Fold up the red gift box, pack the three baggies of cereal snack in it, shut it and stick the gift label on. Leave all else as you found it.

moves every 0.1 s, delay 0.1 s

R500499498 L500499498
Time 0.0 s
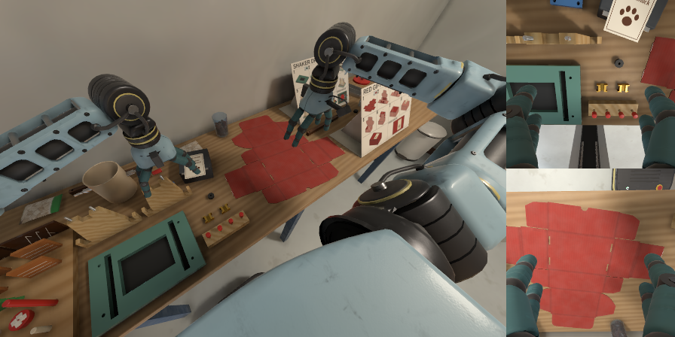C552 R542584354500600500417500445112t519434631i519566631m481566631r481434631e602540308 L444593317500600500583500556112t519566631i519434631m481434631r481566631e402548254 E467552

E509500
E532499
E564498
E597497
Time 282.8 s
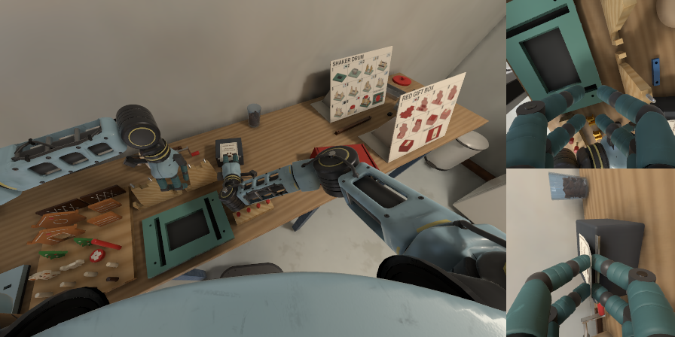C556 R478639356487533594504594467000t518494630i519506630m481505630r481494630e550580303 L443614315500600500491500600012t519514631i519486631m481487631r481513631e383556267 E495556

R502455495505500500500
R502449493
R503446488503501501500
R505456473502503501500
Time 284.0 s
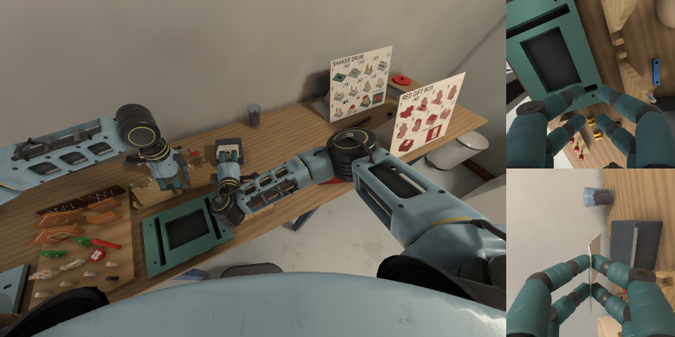C556 R480613339491528596503596472000t518494630i519506630m481505630r481494630e554572308 L443613315500600500491500600012t519514631i519486631m481487631r481513631e383556268 E495556

hold
hold
B500496500
B500488500
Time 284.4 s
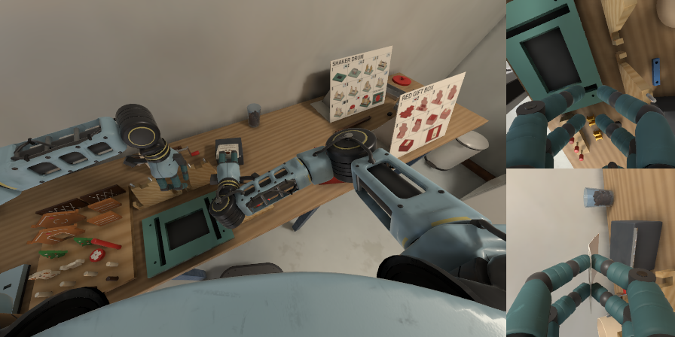C556 R480613339491527596503596473000t518494630i519506630m481505630r481494630e554572307 L443613315500600500491500600012t519514631i519486631m481487631r481513631e383556268 E495556

B500479500
B500471500
B500463500
B500456500
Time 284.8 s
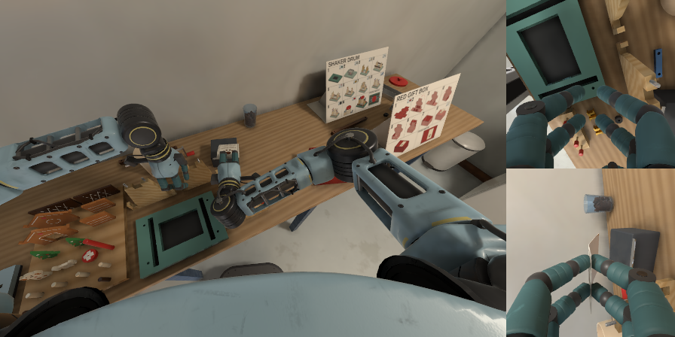C556 R481613339491527596503596473000t518494630i519506630m481505630r481494630e556572308 L444614315500600500491500600012t519514631i519486631m481487631r481513631e385556268 E495556

B500450500
B500444500
B500439500
B500436500
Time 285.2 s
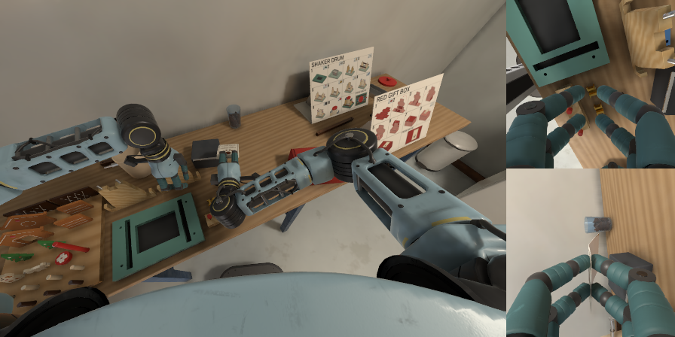C556 R481613339491527596503596473000t518494630i519506630m481505630r481494630e555572308 L443613315500600500491500600012t519514631i519486631m481487631r481513631e384556268 E495556

B500433500
B500431500
B500430500
B500431500
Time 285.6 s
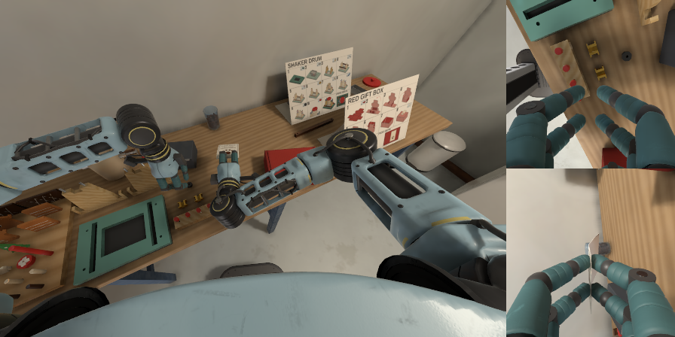C556 R481613339491527596502596473000t518494630i519506630m481505630r481494630e554572307 L443613315500600500491500600012t519514631i519486631m481487631r481513631e383556268 E495556

B500432500
B500434499
B500438499
B500443500
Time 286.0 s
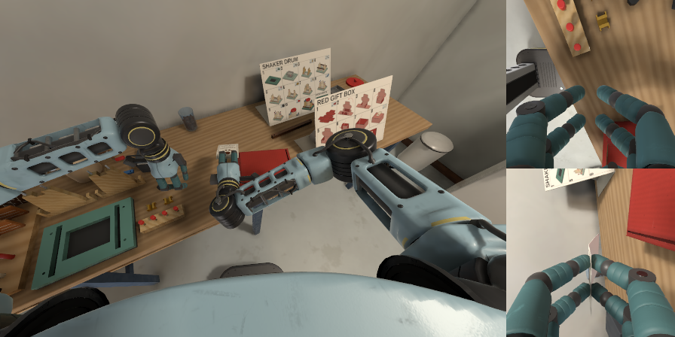C556 R480613339491527596502596473000t518494630i519506630m481505630r481494630e553572307 L443613315500600500491500600012t519514631i519486631m481487631r481513631e383556267 E495556

B500448500
Rt500508497m500489495r500513493 B501454500
B501461500
B500468500
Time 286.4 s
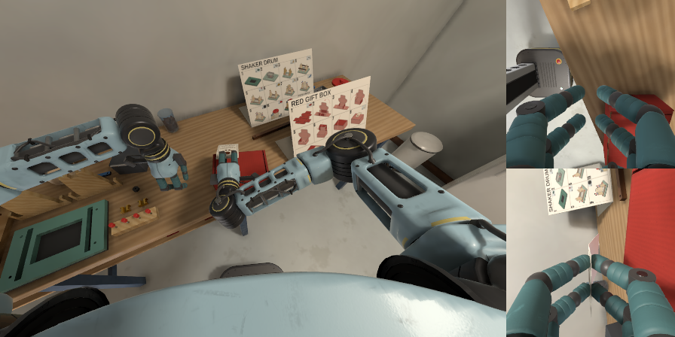C556 R480613339491527596502596473000t518494630i519506630m481505630r481494630e553572308 L442613315500600500491500600012t519514631i519486631m481487631r481513631e382556268 E495556

B500476500
B500485500
B500493500
B497499500
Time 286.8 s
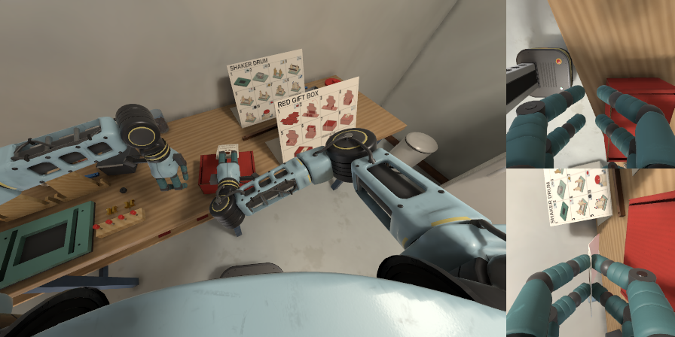C556 R480613339491527596502596473000t518494630i519506630m481506630r481494630e552572307 L442613315500600500491500600012t519514631i519486631m481487631r481513631e382556267 E495556

B493501500
B493500500
hold
hold
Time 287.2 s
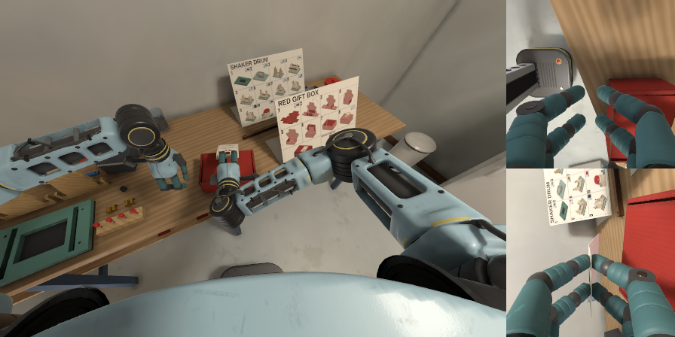C556 R481613339491527596503596473000t518494630i519506630m481506630r481494630e555572307 L443614315500600500491500600012t519514631i519486631m481487631r481513631e384556267 E495556

hold
hold
hold
hold
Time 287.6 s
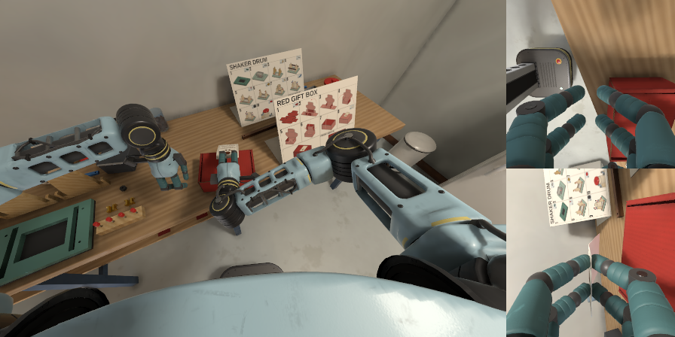C556 R480613339491528596502596472000t518494630i519506630m481506630r481494630e554572307 L443614315500600500491501600012t519514631i519486631m481487631r481513631e383556267 E495556

hold
hold
hold
hold
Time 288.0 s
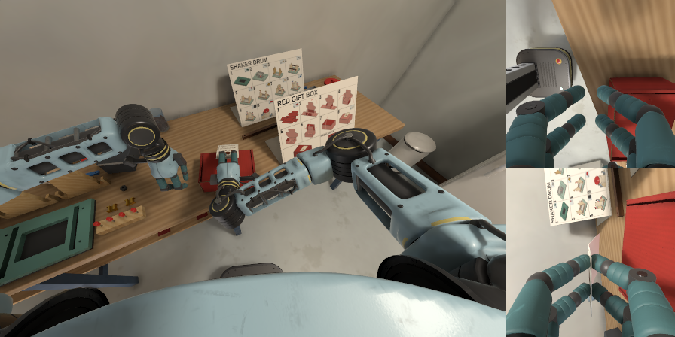C556 R480613339491527596503596473000t518494630i519506630m481506630r481494630e554572308 L443613315500600500491500600012t519514631i519486631m481487631r481513631e383556268 E495556

hold
hold
R502507499499499500500 L505500508
R504517499 L509502520
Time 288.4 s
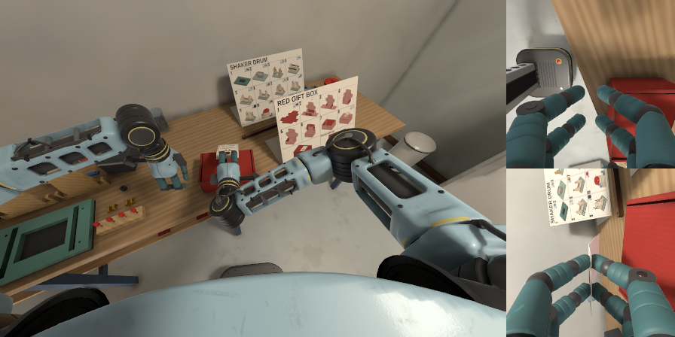C556 R480613339491527596503596473000t518494630i519506630m481506630r481494630e554572307 L443613315500600500491500600012t519514631i519486631m481487631r481513631e383556267 E495556

R505527500498498500500 L516505536500499500500
R507534501497498500500 L521507550
R506534500496498500500 L525508559501498500500
R505531498496498500500 L527509564
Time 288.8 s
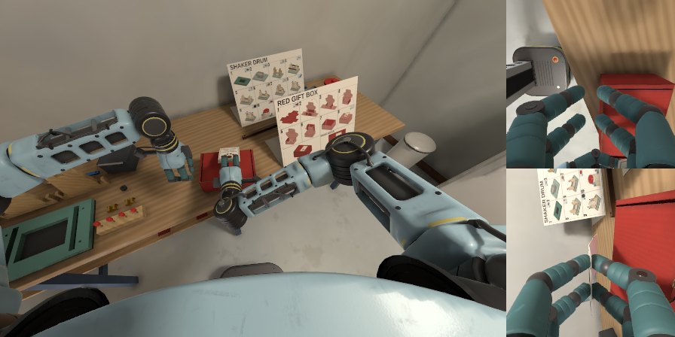C556 R481620339490529595503596471000t518494630i519506630m481506630r481494630e555575307 L446615325500600499490501600012t519514631i519486631m481487631r481513631e389558275 E495556

R503526497496499499500 L527509564
R502522497496499499500 L526509562501499500500
R501519497496500499500 L522507553
R501516497495500500500 L517505541502499501500
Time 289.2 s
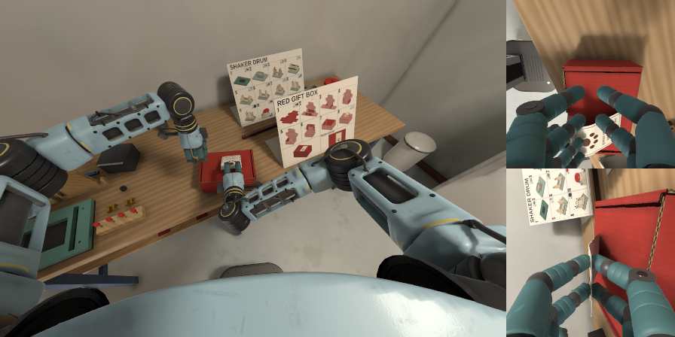C556 R482630339489533594504594467000t518494630i519506630m481506630r481494630e555578305 L454618345500600499489501599012t519514631i519486631m481487631r481514631e403560288 E495556

R501511497 L511503525502499501500
L506501512
hold
hold
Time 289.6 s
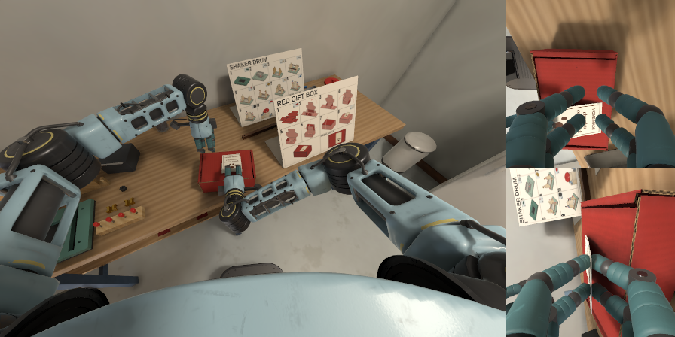C556 R482634338489537592504593463000t518494630i519506630m481506630r481494630e555580304 L458619356500600499488501599012t519514631i519486631m481487631r481514631e414560294 E495556

hold
hold
L509502499e506499502
L518505499e512500504
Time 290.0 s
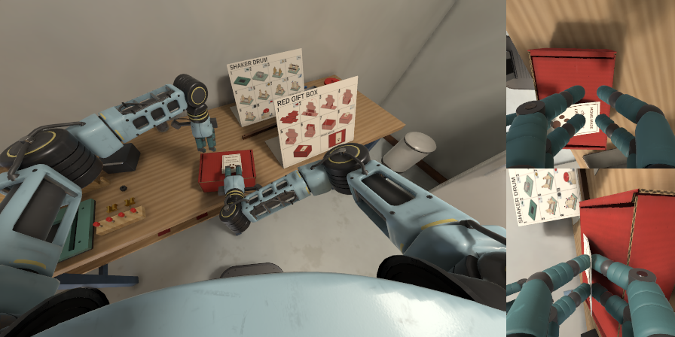C556 R482634338489537592504593463000t518494630i519506630m481506630r481494630e555580304 L458619356500600500488500599012t519514631i519486631m481487631r481514631e414560294 E495556

L532509499e522502507
L543513498e532506510
L546519497e534509508
L543524496501500499500e532511507
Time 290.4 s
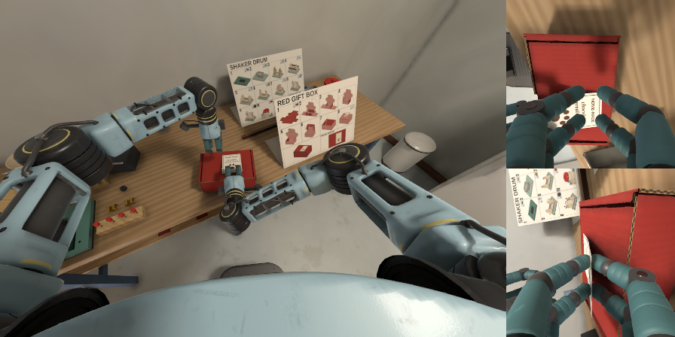C556 R482634338489537592504593463000t518494630i519506630m481506630r481494630e555580304 L466622356500600500488500599012t519514631i519486631m481487631r481514631e420561296 E495556

L531528496
L518528495
L508527495
L504523495
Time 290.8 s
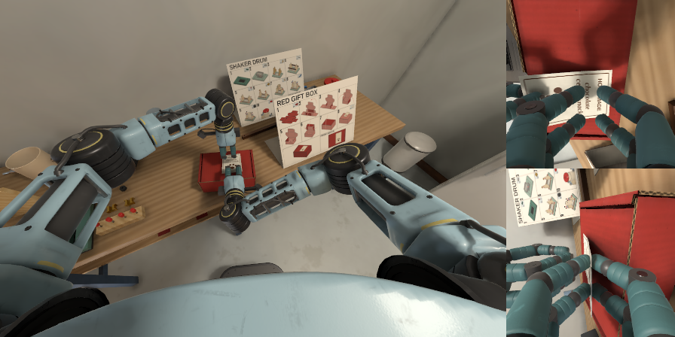C556 R482634338489537592504593463000t518494630i519506630m481506630r481494630e554580304 L477630356500600500487500599012t519514631i519486631m481487631r481514631e427564297 E495556

L501516497
hold
hold
hold
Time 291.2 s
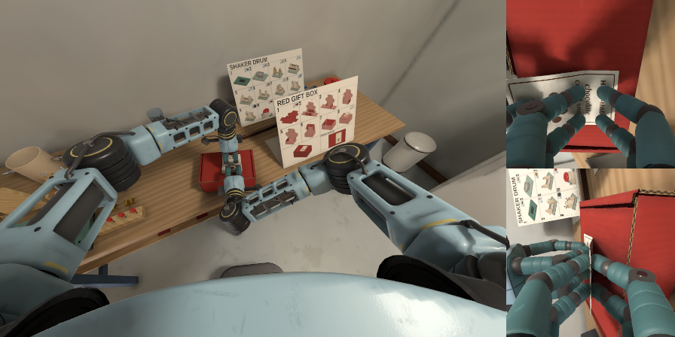C556 R482634338489537592504593463000t518494630i519506630m481506630r481494630e555580304 L478636355501600500487500599011t519514631i519487631m481487631r481514631e429567297 E495556

L500501498
L500503498m500499500
L500505498
L500507499i500498501m500498501
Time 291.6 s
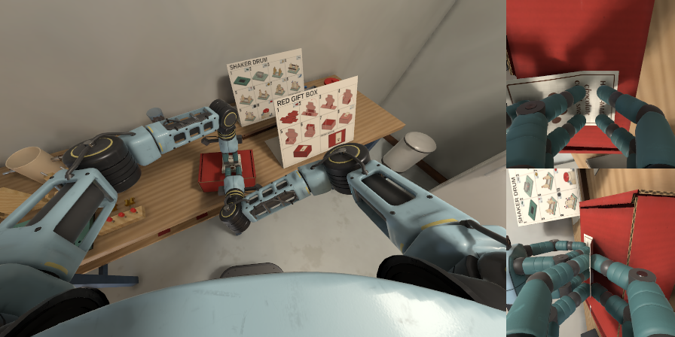C556 R482634338489537592504593463000t518494630i519506630m481506630r481494630e555580304 L478637355501600501488499599011t519514631i519487631m481487631r481514631e429567297 E495556

L500507499i500497501
L500507498501500501500
L500507498503500501500i500495502m500496502
L500508498504500501500m500495502
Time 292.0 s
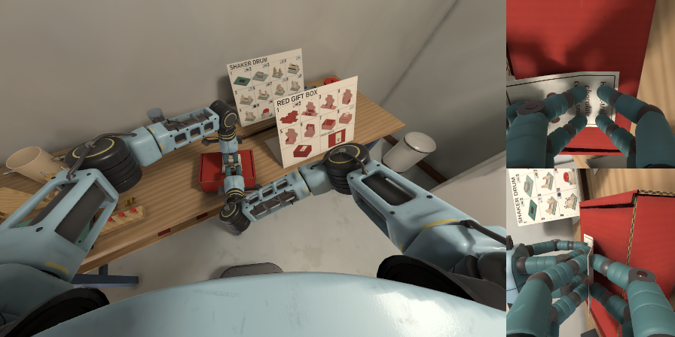C556 R482634339489537592504593463000t518494630i519506630m481506630r481494630e555580304 L478637355501600501487499599009t519514631i519489630m481489630r481514631e429568297 E495556

L500508498505500501500i500494503m500494503
L500509498i500493503m500493503
Li500492503m500492503
Li500491504m500491504
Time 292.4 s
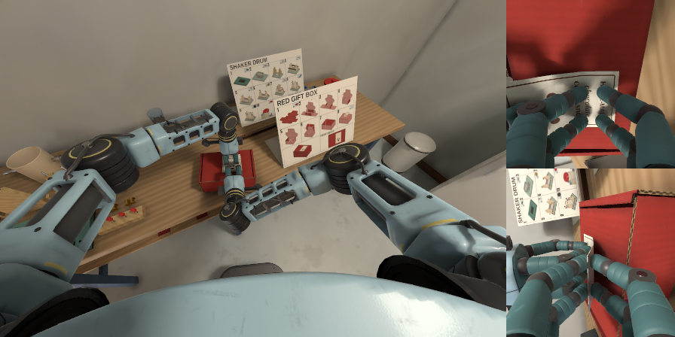C556 R482634339489537592504593463000t518494631i519506630m481506630r481494630e555580305 L478638355500600505488495599008t519514631i519489629m481490629r481514631e428568297 E495556

L500509499501500500500
Li500490504m500490504
Li500489504m500489504
Li500488504m500488504
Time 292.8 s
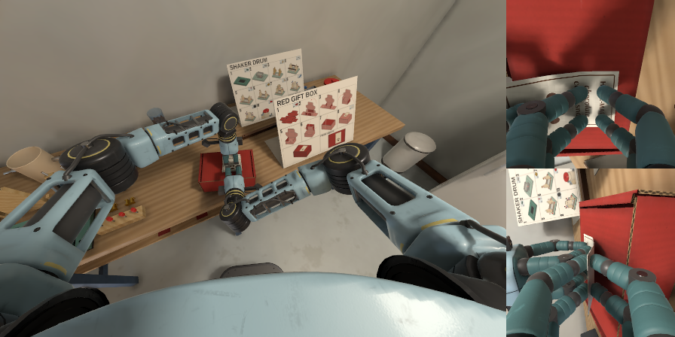C556 R482634339489537592504593463000t518494631i519506630m481506630r481494630e555580305 L478637355500600506487494599009t519514631i519489630m481489630r481514631e427568297 E495556

Li500488505m500488505
Li500487505m500487505
Li500487505m500487505
Rt500507497i500492496m500491496r500509496 Li500487505m500487505
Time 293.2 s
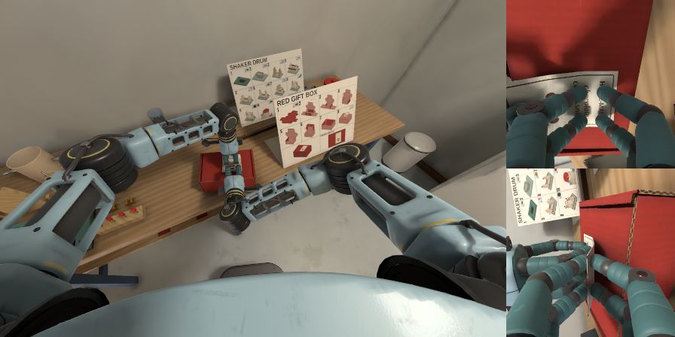C556 R482634339489537592504593463000t518494631i519506630m481506630r481494630e555580305 L478637356500600506487494599009t519514631i519489630m481489630r481514631e427568297 E495556

Rt500502499i500497499m500497499r500503499 Li500486504m500486504
Rt500499500i500501500m500501500r500499500 Li500486504m500486504
Rt500497500i500503500m500503500r500497500 Li500486504m500486504
Rt500495500i500504500m500504500r500495500 Li500486504m500486504
